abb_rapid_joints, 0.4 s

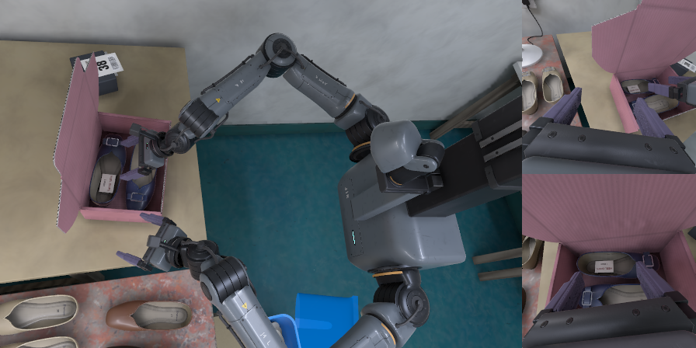R joints 104 34 -106 86 -53 -21 -44, 717 -186 154, 69 4 -72, 4 -100 -1, 93. L joints 97 34 -85 96 -50 -23 -63, 677 51 244, 73 -38 -57, -46 -89 0, 94. Torso joints 295. Base. Camera 625 241 1173, -27 -35 -90, -96 6 26
T_ROB_R: MoveAbsJ [103.7,33.9,-106.0,85.9,-52.8,-20.9,-43.7], vmax, fine, tool0;
T_ROB_R: g_MoveTo 93.3;
T_ROB_L: MoveAbsJ [96.7,34.1,-85.3,95.8,-50.4,-23.2,-63.4], vmax, fine, tool0;
T_ROB_L: g_MoveTo 94.0;
Set_torso [295.0];
Set_base [0.0,0.0,0.0];

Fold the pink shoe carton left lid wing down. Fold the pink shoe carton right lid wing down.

T_ROB_R: MoveAbsJ [107.8,49.0,-107.2,92.6,-45.5,-14.7,-57.7], vmax, fine, tool0;
T_ROB_L: MoveAbsJ [96.7,28.4,-85.8,83.8,-47.8,-19.0,-69.1], vmax, fine, tool0;
